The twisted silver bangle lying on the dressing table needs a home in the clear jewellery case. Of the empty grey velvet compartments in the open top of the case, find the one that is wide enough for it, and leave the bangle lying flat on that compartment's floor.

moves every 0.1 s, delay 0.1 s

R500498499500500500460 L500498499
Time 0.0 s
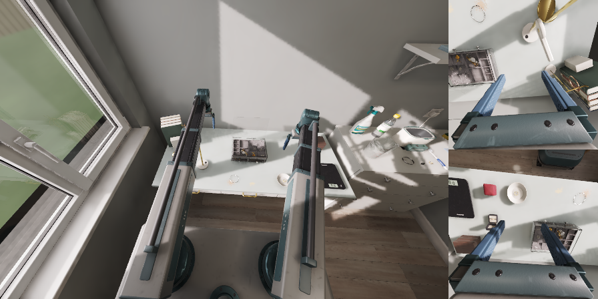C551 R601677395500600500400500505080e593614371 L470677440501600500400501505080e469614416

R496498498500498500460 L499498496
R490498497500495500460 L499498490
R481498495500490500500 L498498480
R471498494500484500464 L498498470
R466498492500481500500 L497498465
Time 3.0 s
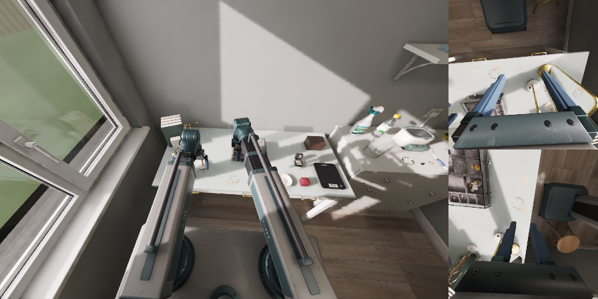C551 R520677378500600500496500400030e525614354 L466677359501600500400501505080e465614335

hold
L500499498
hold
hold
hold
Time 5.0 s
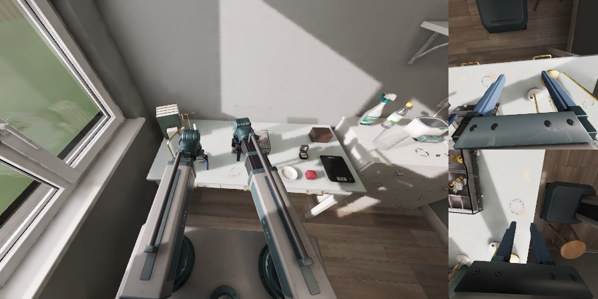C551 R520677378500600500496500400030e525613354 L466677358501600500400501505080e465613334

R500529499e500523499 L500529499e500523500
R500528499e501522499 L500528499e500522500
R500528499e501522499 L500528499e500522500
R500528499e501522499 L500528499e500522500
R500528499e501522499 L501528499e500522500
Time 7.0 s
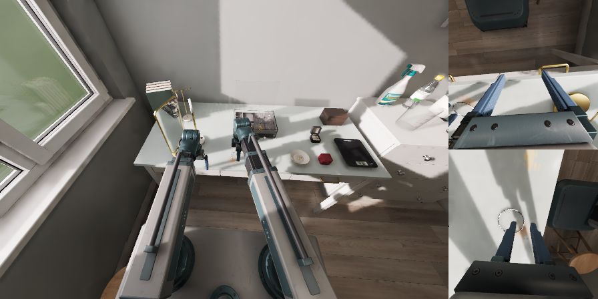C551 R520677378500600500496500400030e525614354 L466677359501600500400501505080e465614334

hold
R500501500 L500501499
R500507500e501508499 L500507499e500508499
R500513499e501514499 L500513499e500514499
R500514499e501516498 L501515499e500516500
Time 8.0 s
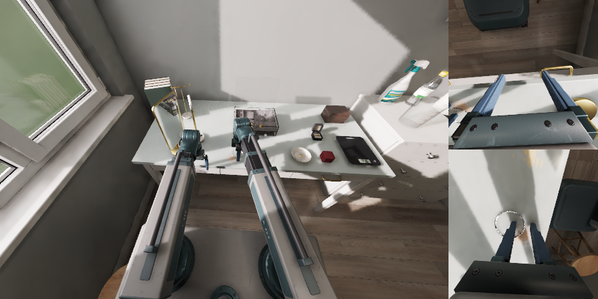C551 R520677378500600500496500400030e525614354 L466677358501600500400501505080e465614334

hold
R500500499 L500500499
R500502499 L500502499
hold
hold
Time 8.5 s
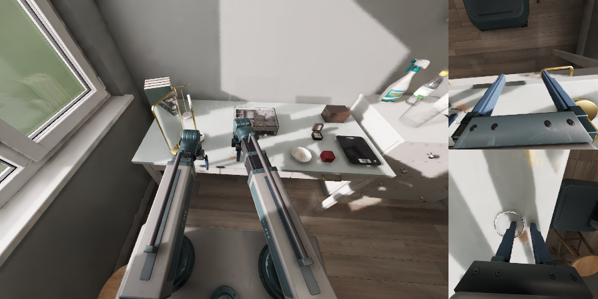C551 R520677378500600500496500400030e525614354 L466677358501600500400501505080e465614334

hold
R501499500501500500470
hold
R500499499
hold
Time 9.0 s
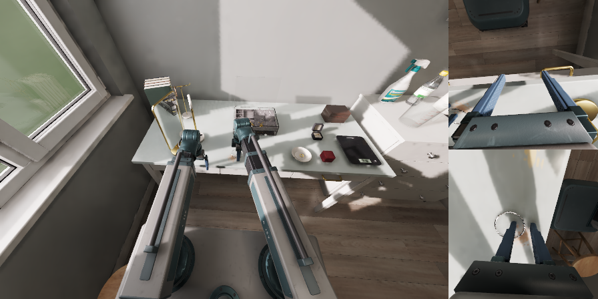C551 R520677378500600500496500400030e525614353 L466677358501600500400501505080e465614334

hold
hold
hold
hold
hold
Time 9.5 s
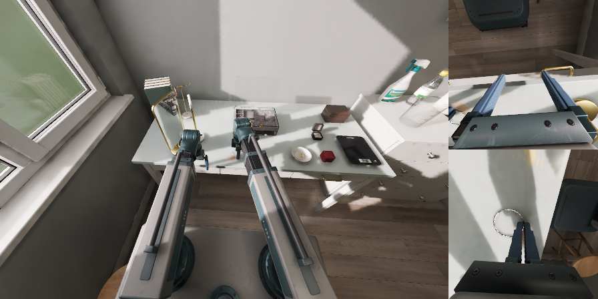C551 R520677378500600500496500400004e525614353 L466677358501600500400501505080e465614334

hold
hold
hold
hold
hold
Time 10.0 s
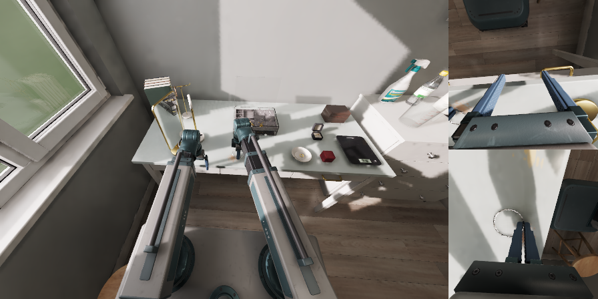C551 R520677378500600500496500400004e525614353 L466677358501600500400501505080e465614334

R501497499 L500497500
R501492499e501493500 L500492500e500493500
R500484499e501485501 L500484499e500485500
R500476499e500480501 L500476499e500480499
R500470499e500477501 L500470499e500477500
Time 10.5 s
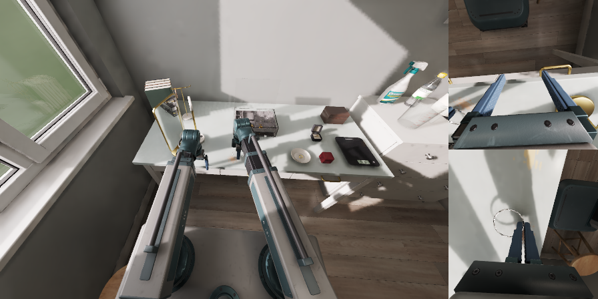C551 R520677378500600500496500400004e525616353 L466677358501600500400501505080e465616334

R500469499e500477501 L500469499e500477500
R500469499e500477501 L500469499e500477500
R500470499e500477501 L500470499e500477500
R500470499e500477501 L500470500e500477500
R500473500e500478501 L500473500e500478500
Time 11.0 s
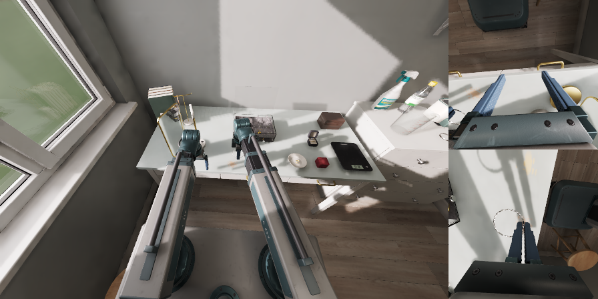C551 R520677378500600500496500400004e525614353 L466677358501600500400501505080e465614334

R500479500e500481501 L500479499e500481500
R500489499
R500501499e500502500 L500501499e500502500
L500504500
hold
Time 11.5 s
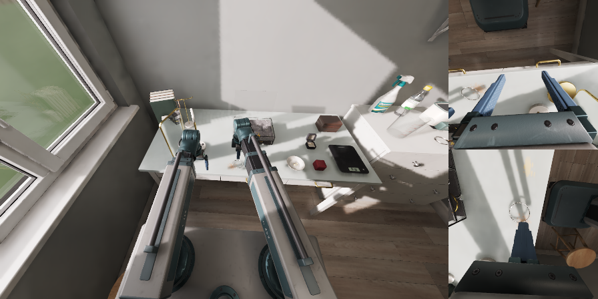C551 R520677378500600500496500400000e525614353 L466677358501600500400501505080e465614334

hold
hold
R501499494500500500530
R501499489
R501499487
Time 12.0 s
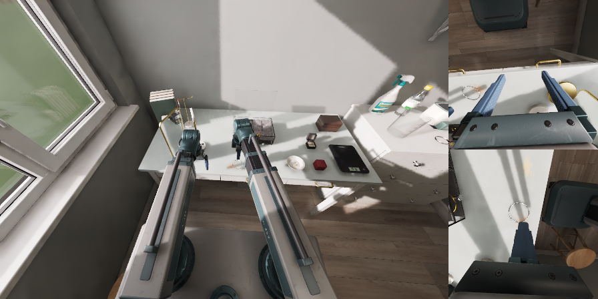C551 R520677376500600500496500400002e525614351 L466677359501600500400501505080e465614334

R501499488
R501499493
R501499497
hold
hold
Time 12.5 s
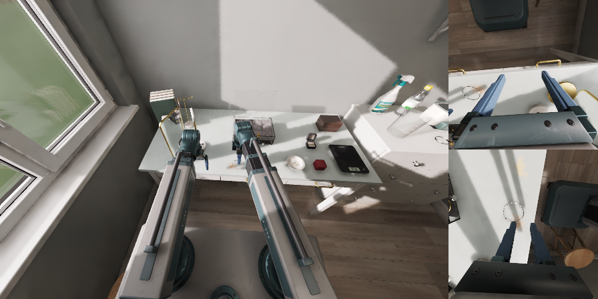C551 R520677373500600500496500400030e526614348 L466677359501600500400501505080e465614334

hold
hold
R500501499 L500501499
R500507499e501508500 L500507499e500508500
R500516499e501516501 L500516499e500516500
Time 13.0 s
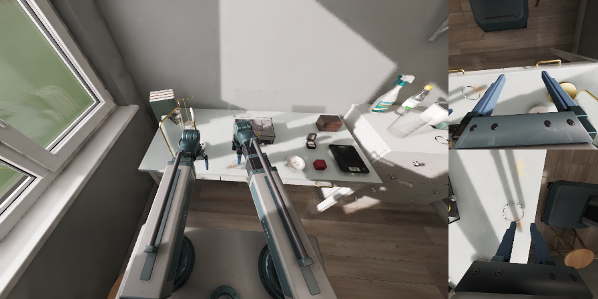C551 R520677373500600500496500400030e526614348 L466677359501600500400501505080e465614334

R500523500e501522501 L500523499e500522500
R500527500e501523501 L500527500e500523500
R500527499e501523500 L500527500e500523500
R500524499e501523500 L500524499e500523500
R500518499e501519500 L500518499e500519500
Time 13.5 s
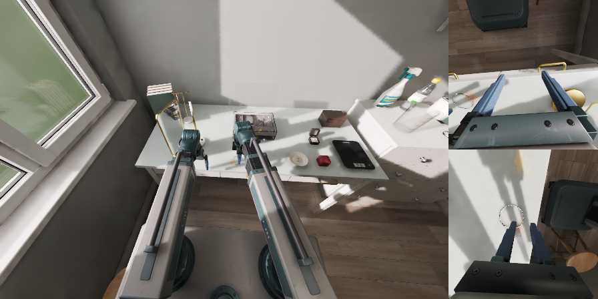C551 R520677373500600500496500400030e526613348 L466677359501600500400501505080e465613335

hold
hold
R500498499 L501498499
hold
hold
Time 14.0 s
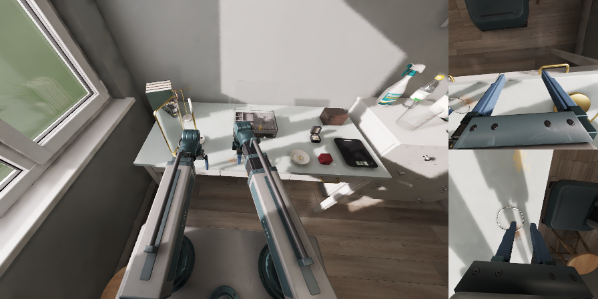C551 R520677373500600500496500400030e526614348 L466677359501600500400501505080e465614334

L500499499
R500504499e501505501 L500504499e500505500
R500511499e501512501 L500511499e500512500
R500515500e501516501 L500515500e500516500
R500512500e501513501 L500512500e500513500
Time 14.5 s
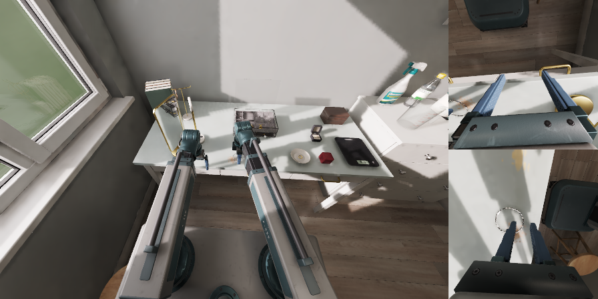C551 R520677373500600500496500400030e526614348 L466677359501600500400501505080e465614334

hold
hold
hold
hold
L500499499
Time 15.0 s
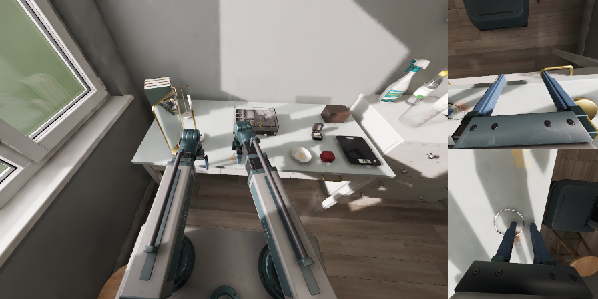C551 R520677373500600500496500400030e526614348 L466677359501600500400501505080e465614335

R500500499 L500500499
R500501499 L500501499
R500501499 L500501499
hold
hold
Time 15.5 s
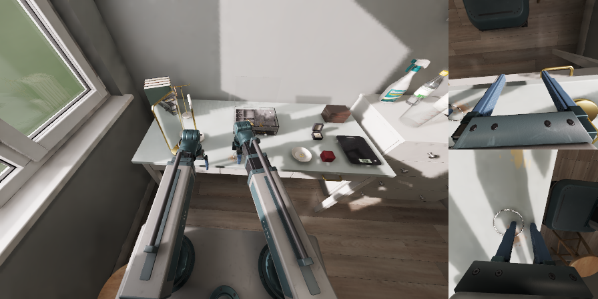C551 R520677373500600500496500400030e526614348 L466677358501600500400501505080e465614334

hold
R500499500500500501470
hold
R500499499500500500500
R500499499
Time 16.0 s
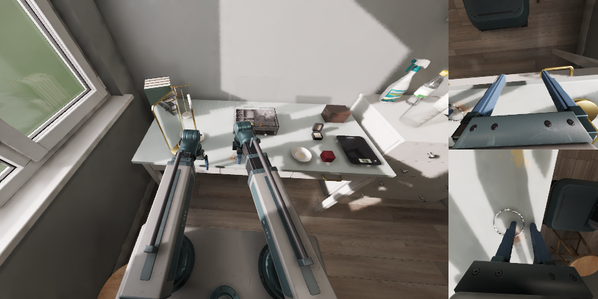C551 R520677373500600500496500400030e526614348 L466677358501600500400501505080e465614334

hold
hold
hold
hold
hold
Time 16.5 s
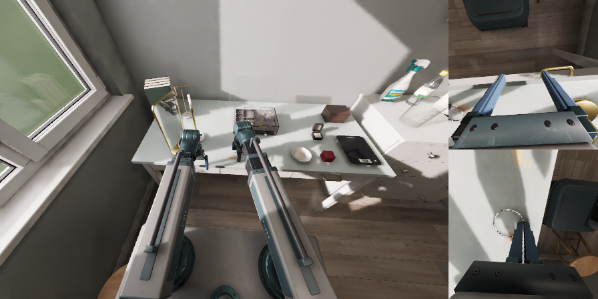C551 R520677373500600500496500400003e526614349 L466677358501600500400501505080e465614334

hold
R500497499 L500497500
R500491499e500493500 L500491500e500493500
R500483499e500484500 L500483499e500484500
R500476499e500479500 L500476499e500479500
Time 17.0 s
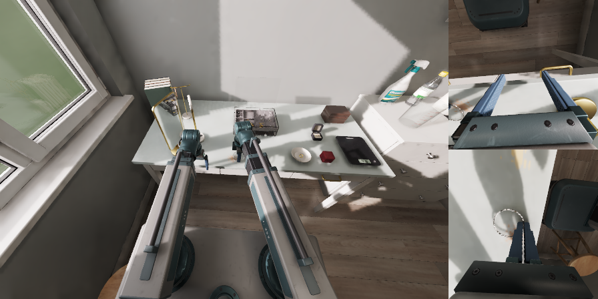C551 R520677373500600500496500400003e526615348 L466677359501600500400501505080e465615334

R500470499e500477500 L500471499e500477500
R500470500e500477500 L500470499e500477500
R500470500e500478500 L500470499e500478500
R500470499e500478500 L500470499e500478500
R501470499e500478500 L500470499e500478500
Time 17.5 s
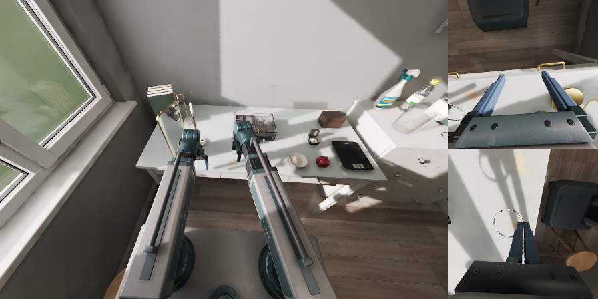C551 R520677373500600500496500400003e526616349 L466677358501600500400501505080e465616334

R501473499e500478500 L500474499e500478500
R500480499e500482500 L500480500e500482500
hold
hold
hold
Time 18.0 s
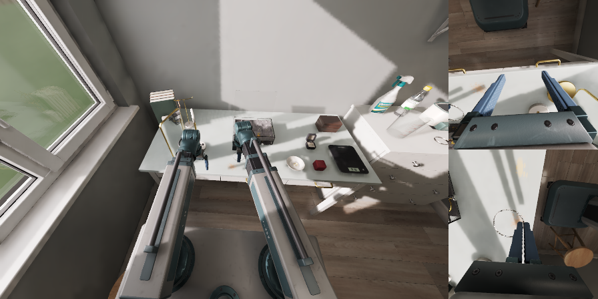C551 R520677373500600500496500400003e526614348 L466677359501600500400501505080e465614335

hold
hold
R503499508
R505499519
R509499535
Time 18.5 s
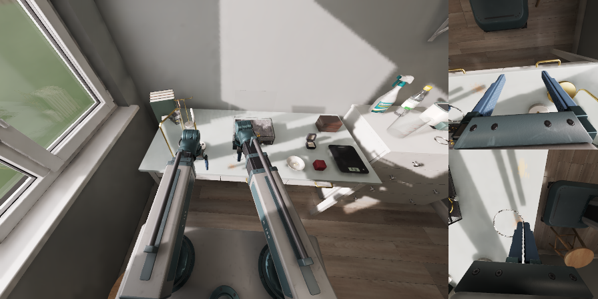C551 R521677375500600500496500400003e526614350 L466677359501600500400501505080e465614335

R513499547
R515499555
R514499555
R514499555
R515499554
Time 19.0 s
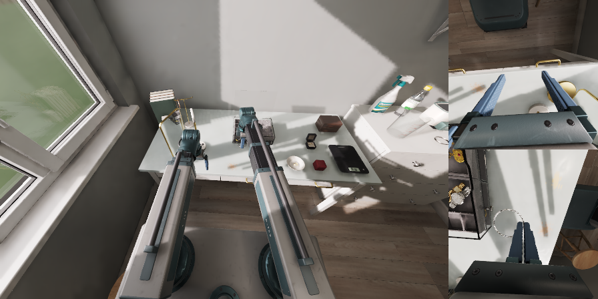C551 R527677401500600500496500400003e531614374 L466677359501600500400501505080e465614334

R515499554
R514499554
R514499554
R514499554
R514498553
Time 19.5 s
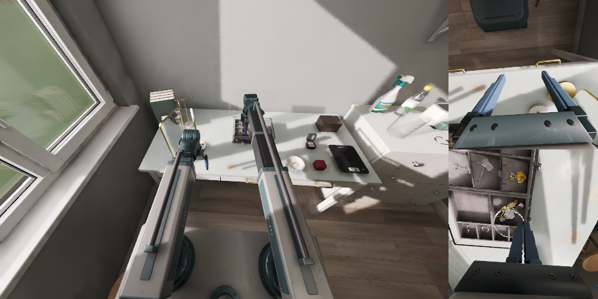C551 R535677434500600500496500400003e538614409 L466677359501600500400501505080e465614334

R514498552
R511498540
R507498526
R503498511
hold
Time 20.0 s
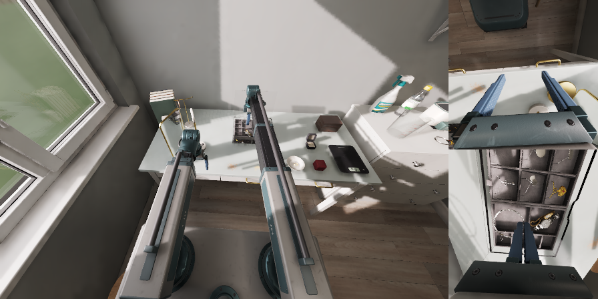C551 R540677452500600500496500400003e541614427 L466677358501600500400501505080e465614334

hold
R500498499500501500500
hold
hold
hold
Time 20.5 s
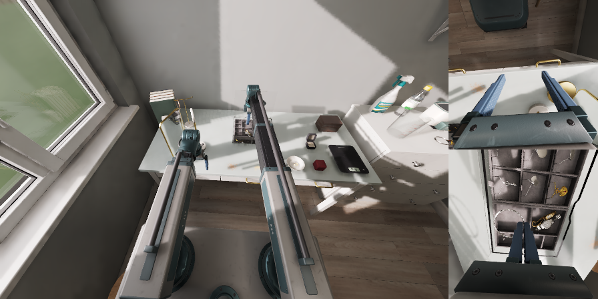C551 R540677452500600500495500400003e542614428 L466677358501600500400501505080e465614334

hold
hold
hold
hold
hold
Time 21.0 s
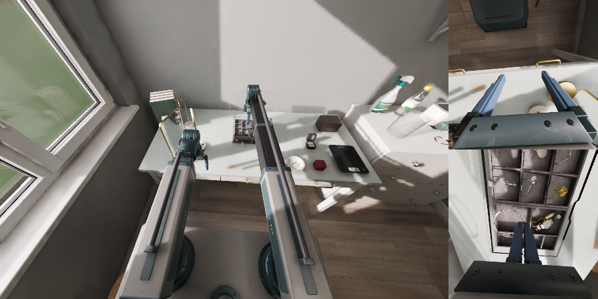C551 R540677452500600500495500400003e542614428 L466677358501600500400501505080e465614334

R501498500
hold
R500498500
hold
hold
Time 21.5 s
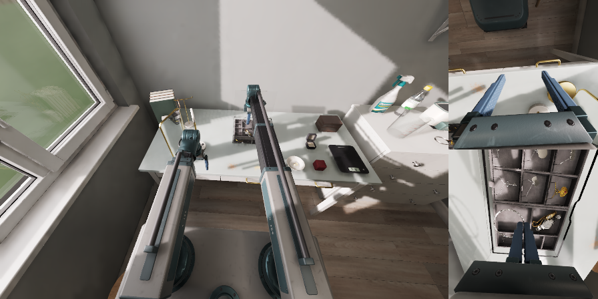C551 R540677453500600500495500400003e542614428 L466677358501600500400501505080e465614334

hold
hold
R500501499 L500501499
R500507499e500509500 L500508499e500509500
R500515499e500517500 L500516499e500517500
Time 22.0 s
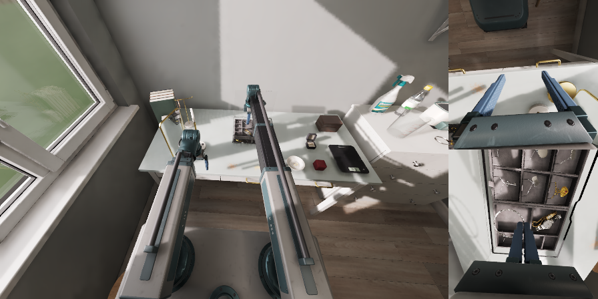C551 R540677453500600500495500400003e542614428 L466677358501600500400501505080e465614334

R500520499e500521500 L500520499e500521500
R500518499e500520500 L500518499e500520500
R500510499e500512501 L500511499e500512500
hold
hold
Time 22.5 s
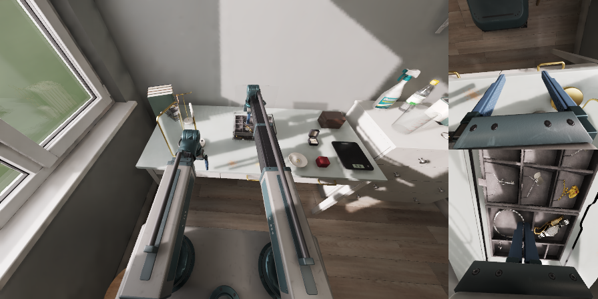C551 R540677453500600500495500400003e542614428 L466677358501600500400501505080e465614334

hold
R500498500
hold
R500498499500500500510
R500498499500500500506
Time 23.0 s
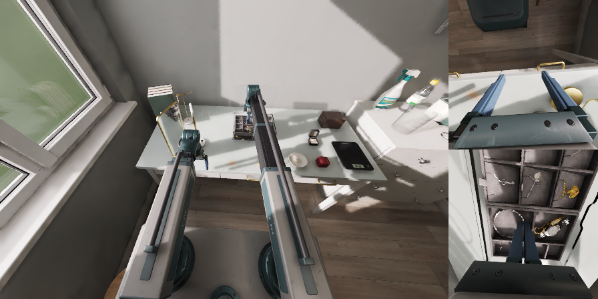C551 R540677453500600500495500400003e542614428 L466677358501600500400501505080e465614334

hold
hold
hold
hold
hold
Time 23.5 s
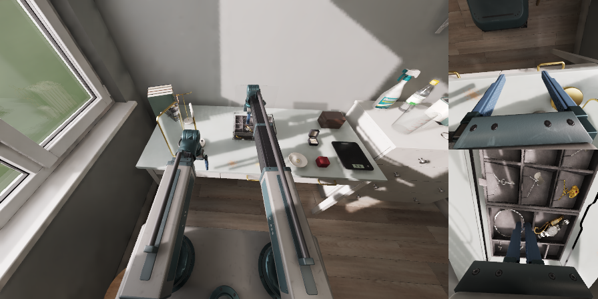C551 R540677453500600500495500400008e542614428 L466677358501600500400501505080e465614334

hold
R500496499 L500497499
R500490499e500492500 L500490499e500492501
R500481499e500484500 L500481499e500484501
R500473499e500478500 L500474499e500478501
